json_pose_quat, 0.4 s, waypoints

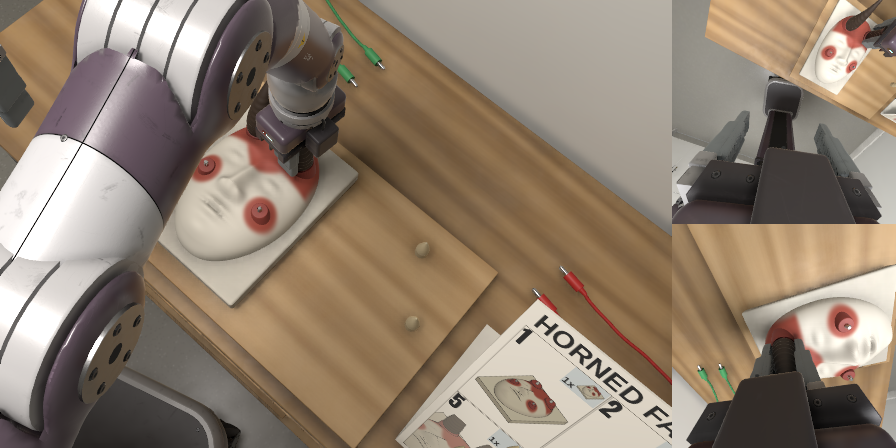R 531 -186 100, 0 0 -100, -92 38 0, 30. L 348 39 364, 0 0 -100, 0 -100 0, 94. Base. Camera 194 -343 857, 34 10 -94, 42 -91 6
{"right": {"position": [0.531, -0.186, 0.100], "rotation": [0.001, 0.556, -0.831, -0.002], "gripper": 0.030}, "left": {"position": [0.348, 0.039, 0.364], "rotation": [0.000, -1.000, 0.000, 0.001], "gripper": 0.094}, "base": [0.000, 0.000, 0.000]}

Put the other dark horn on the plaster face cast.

{"right": {"position": [0.532, -0.186, 0.100], "rotation": [0.001, 0.163, -0.987, -0.002], "gripper": 0.000}, "left": {"position": [0.349, 0.039, 0.364]}}
